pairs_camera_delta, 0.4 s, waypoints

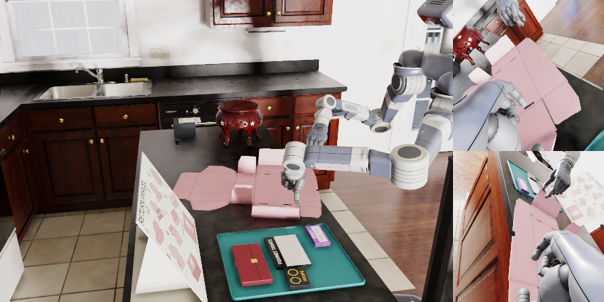R 377 26 1729, -5 97 23, -40 20 -89, 29, tips 16 16 107, 16 77 107, 6 44 74, -10 40 66, -21 39 60. L 235 154 1402, 4 90 43, -13 43 -89, 40, tips 15 -9 116, 15 -86 118, 6 -43 74, -10 -40 66, -21 -39 60. Base. Camera 750, -2 -93 -37

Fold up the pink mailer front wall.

R: position x=-22 y=+66 z=-72 rotation rx=-6.7 ry=+12.4 rz=+9.5 grip=-1 thumb thumb_x=-1 thumb_y=+0 thumb_z=-1 middle middle_x=+0 middle_y=+0 middle_z=+0 ring ring_x=+0 ring_y=+0 ring_z=+0 little little_x=+0 little_y=+0 little_z=+0 | L: position x=-43 y=-34 z=+105 rotation rx=-2.8 ry=-17.2 rz=-6.7 grip=+1 thumb thumb_x=+0 thumb_y=+2 thumb_z=+2 index index_x=+0 index_y=+0 index_z=+1 middle middle_x=+0 middle_y=+0 middle_z=+0 ring ring_x=+0 ring_y=+0 ring_z=+0 little little_x=+1 little_y=+0 little_z=+0 | base forward=+0 left=+0 turn_left=+0.0
